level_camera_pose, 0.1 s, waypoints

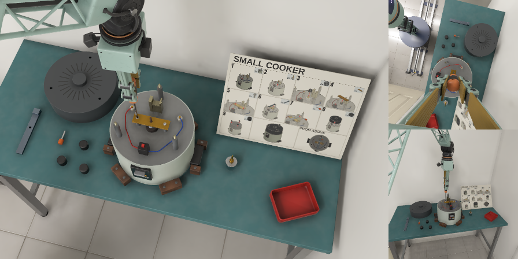R -160 1022 616, -3 100 0, 15 1 99, 32. Base. Camera 2141, 0 90 44, 100 0 0
R460755404497600500515501599032 B500500500

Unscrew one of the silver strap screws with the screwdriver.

R460756404498600499465500594000
